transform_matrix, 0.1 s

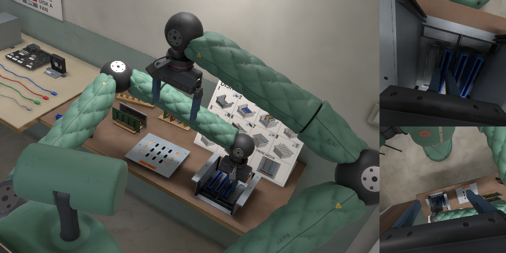R 426 -1 484, 0 0 -100, 0 100 0, 110. L 707 -122 24, 0 0 -100, -5 100 0, 14. Base. Camera -243 -410 1034, 70 37 -61, 55 -82 13
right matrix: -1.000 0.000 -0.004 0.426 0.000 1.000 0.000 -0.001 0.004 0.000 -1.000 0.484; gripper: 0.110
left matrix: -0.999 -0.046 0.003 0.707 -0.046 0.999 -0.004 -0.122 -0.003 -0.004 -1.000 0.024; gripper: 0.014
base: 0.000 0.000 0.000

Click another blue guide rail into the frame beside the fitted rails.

right matrix: -1.000 0.000 -0.002 0.425 0.000 1.000 0.000 -0.001 0.002 0.000 -1.000 0.484
left matrix: -0.999 -0.047 0.003 0.707 -0.047 0.999 -0.003 -0.122 -0.003 -0.003 -1.000 0.028; gripper: 0.000
